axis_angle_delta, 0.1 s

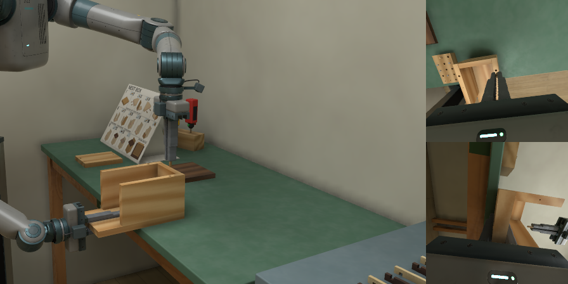R 446 -196 9, 80 60 0, 0 0 100, 18. L 584 -175 199, 0 0 -100, 62 -79 0, 6. Base. Camera 813 -1563 599, -8 97 -25, 100 9 3

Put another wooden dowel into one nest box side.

right position: 0.0 0.0 0.1; rotation: 0.50 -0.86 0.09 1.0; gripper: 0.0
left position: -0.2 0.2 -1.4; rotation: -0.02 -0.65 -0.76 0.3; gripper: 0.0
base: 0.0 0.0 0.0
